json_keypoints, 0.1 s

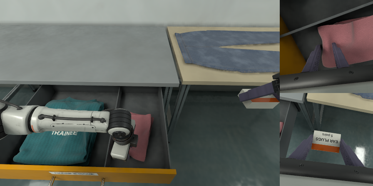R 432 -358 306, 50 0 -87, 1 -100 0, 78. L 377 50 33, 10 -2 -100, 97 -21 10, 36. Base. Head 0 46. Camera 151 0 612, 70 0 -72, 0 -100 0
{"right": {"points": [372.1, -358.9, 409.7, 431.8, -309.5, 305.8, 432.3, -407.4, 305.7]}, "left": {"points": [365.2, 52.1, 152.6, 404.0, 44.1, 35.9, 349.2, 55.8, 30.4]}, "base": [0.0, 0.0, 0.000], "head": [0.001, 0.798]}

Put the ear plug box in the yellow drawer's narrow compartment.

{"right": {"points": [372.0, -358.8, 409.8, 431.7, -311.2, 305.9, 432.2, -405.6, 305.8]}, "left": {"points": [358.7, 57.4, 153.9, 394.8, 49.2, 36.0, 337.1, 62.0, 32.3]}, "head": [0.000, 0.798]}
